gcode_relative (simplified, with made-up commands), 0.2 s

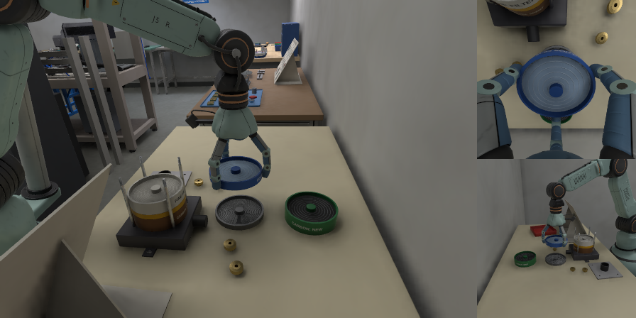R 469 91 125, -2 -1 -100, 59 80 -2, 113, tips 0 -65 148, 56 31 147, -56 32 147. Base. Camera 500 -430 431, -4 88 -47, 100 2 -5

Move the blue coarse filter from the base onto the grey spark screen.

G91 G1 X3.4 Y0.9 Z-44.7 A0.0 B0.0 C0.0 S98.5
